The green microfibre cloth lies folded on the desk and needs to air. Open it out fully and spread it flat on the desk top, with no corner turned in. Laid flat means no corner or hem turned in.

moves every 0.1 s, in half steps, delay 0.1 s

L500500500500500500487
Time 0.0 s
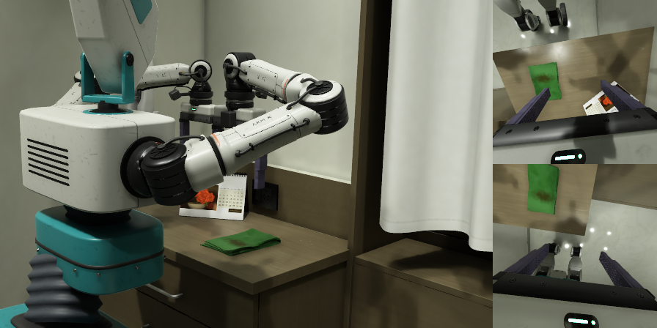C511 R499584606500600500569500428128e539532545 L471592690500600500431500572128e397535682

R502500494 L504510491500488500500
R502500484 L510526476500468500466
R504500468 L517540459500450500500
R507500450 L522550448500436500466
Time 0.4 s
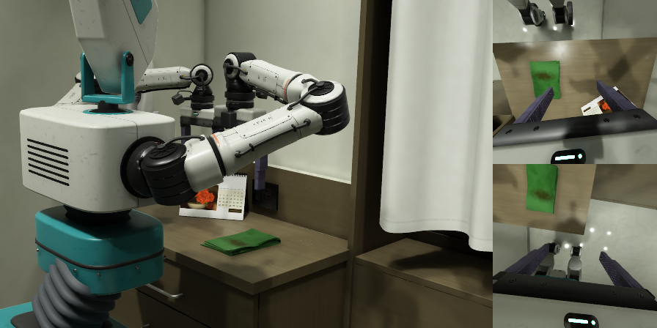C511 R500584603500600500569500428128e540533541 L473597685500600500417500555094e398536682

R507500432 L523554444500430500500
R509500418 L525556443500428500486e524502496
R512500408 L525554443500426500500e529500493
R511500402 L525552443498426499489e531502494
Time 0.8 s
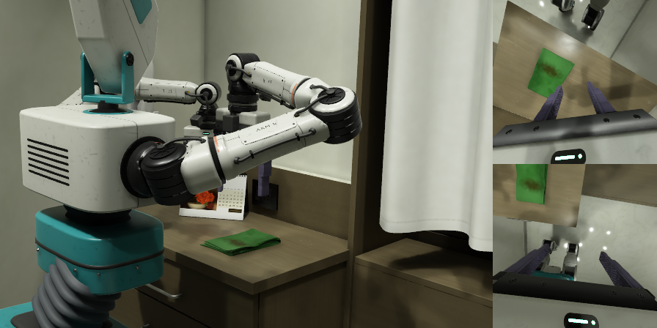C511 R502584586500600501569501428128e544535525 L478609673499600501400499504062e404537681

R511500402 L525550444499426498500
R512498406 L523548444501426498490
R510500416 L523556444500428500500
R508500428 L524566446500432500500
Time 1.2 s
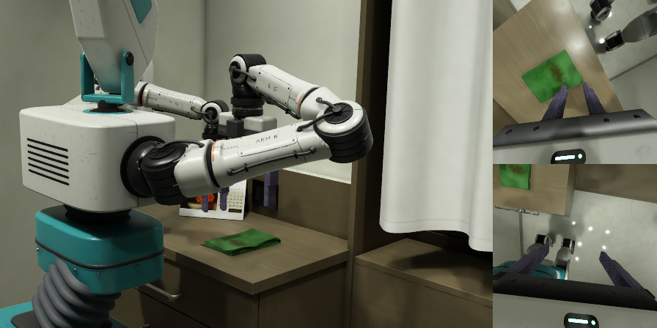C511 R504584565500600501569501428128e543540505 L484620661500600500413500451041e413538679

R505500448 L516570461499448498500
R505500466 L507566481499474498500
R501498482 L502548494500492500500e515518498
Re494496490 L502520499500498500500e507502498
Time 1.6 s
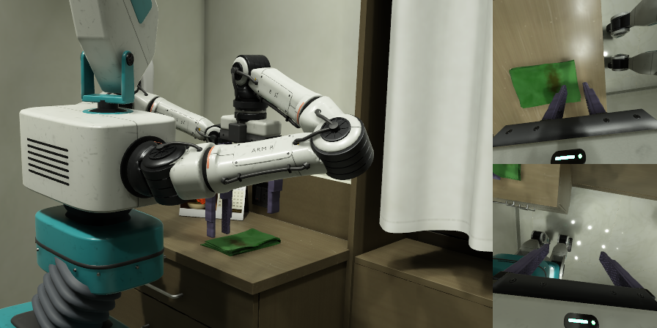C511 R505584557500600501569500428128e541543496 L486634655499600500427500432041e419543678

R501500498 L502502501
hold
hold
hold
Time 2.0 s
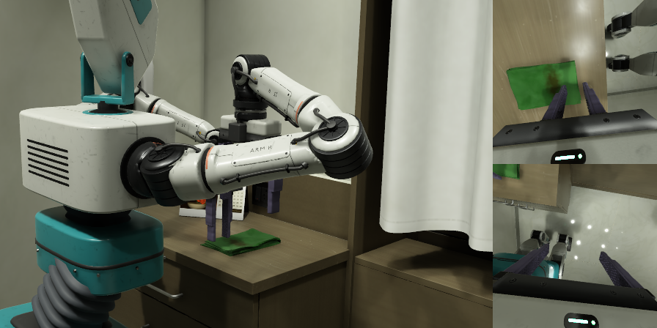C511 R505584557500600500569500428128e541543496 L486634655500600500427500431041e419543678

hold
L499504502
L501510502
L503512503
L501510502500502500500
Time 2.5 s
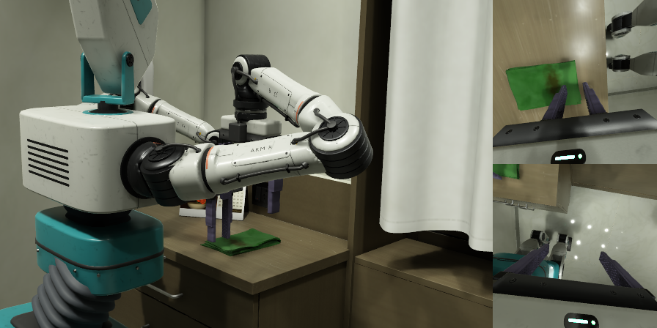C511 R505584557500600500569500428128e541543496 L486636655500600500427500431041e419544678

L501510502
L501510502
L502512501
L500512500
